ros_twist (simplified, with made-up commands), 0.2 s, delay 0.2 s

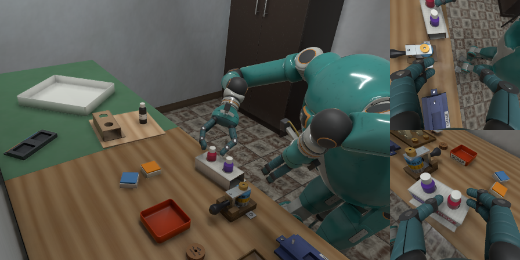R 468 49 84, 37 73 -57, 93 -31 20, 44, tips 0 -31 145, 12 30 146, -12 30 147. L 315 249 160, 3 -57 -82, -90 -37 23, 78, tips 0 48 145, 12 -47 147, -12 -47 147. Base. Camera 598 865 630, -7 -86 -51, -100 5 5

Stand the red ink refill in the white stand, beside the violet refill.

right_twist: {linear: {x: -0.058, y: -0.112, z: 0.150}, angular: {x: 0.00, y: 0.00, z: 0.00}}
right_gripper: {position: 0.052}
right_thumb: {thumb_x: 0.000, thumb_y: 0.000, thumb_z: 0.000}
right_index: {index_x: 0.000, index_y: 0.000, index_z: 0.000}
right_middle: {middle_x: 0.000, middle_y: 0.000, middle_z: 0.000}
left_twist: {linear: {x: 0.000, y: 0.000, z: 0.000}, angular: {x: 0.00, y: 0.00, z: 0.00}}
left_gripper: {position: 0.077}
left_thumb: {thumb_x: 0.000, thumb_y: 0.000, thumb_z: 0.000}
left_index: {index_x: 0.000, index_y: 0.000, index_z: 0.000}
left_middle: {middle_x: 0.000, middle_y: 0.000, middle_z: 0.000}
cmd_vel: {linear: {x: 0.000, y: 0.000}, angular: {z: 0.00}}
